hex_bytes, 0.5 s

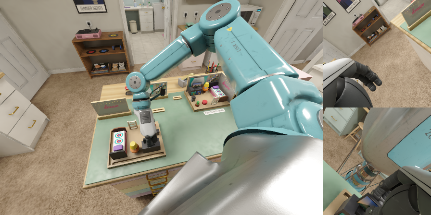R -44 425 223, -2 100 -5, 21 -5 -98, 1, tips 16 38 124, 24 54 126, 7 54 125. L -459 338 -18, 0 100 1, 37 1 -93, 60, tips 15 -9 125, 24 -84 125, 7 -84 125. Base. Head -42 47. Camera 534, 0 73 68, 100 0 0

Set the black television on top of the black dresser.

8017FB852800800800FFF800800800800800800800800800800800800800800800615800800800800800800800800800800800800800800
